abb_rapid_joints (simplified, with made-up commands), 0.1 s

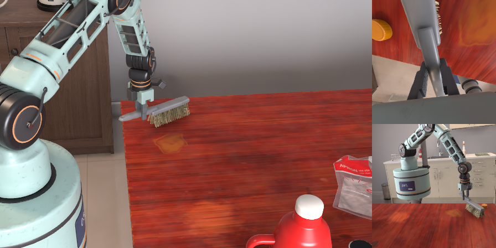R joints -51 60 9 89 -15 32 40, 353 502 52, 0 0 -100, 48 -88 0, 21. Torso joints 185. Camera 249 -995 1045, 14 82 -56, 99 -15 3
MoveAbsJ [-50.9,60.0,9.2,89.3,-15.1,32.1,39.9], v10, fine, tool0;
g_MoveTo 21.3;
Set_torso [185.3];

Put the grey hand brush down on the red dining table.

MoveAbsJ [-49.8,61.6,8.9,87.9,-15.6,31.5,38.8], v150, fine, tool0;
g_MoveTo 0.0;
